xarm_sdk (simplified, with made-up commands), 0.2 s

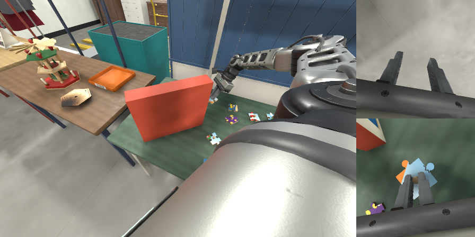R 382 -550 87, 18 37 -91, 89 -45 0, 10. L 410 400 345, 0 0 -100, -93 38 0, 44. Base. Head -40 51. Camera 98 -49 547, 48 -40 -78, -64 -77 0
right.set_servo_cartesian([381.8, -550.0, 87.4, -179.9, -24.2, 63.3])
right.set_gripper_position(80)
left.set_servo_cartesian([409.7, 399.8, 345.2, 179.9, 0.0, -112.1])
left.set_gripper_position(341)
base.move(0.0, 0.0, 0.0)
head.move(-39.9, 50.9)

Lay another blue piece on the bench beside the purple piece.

right.set_servo_cartesian([353.4, -542.3, 84.0, -179.9, -24.2, 88.3])
right.set_gripper_position(2)
left.set_servo_cartesian([409.7, 399.9, 345.2, 179.9, -0.1, -112.1])
head.move(-39.7, 51.0)
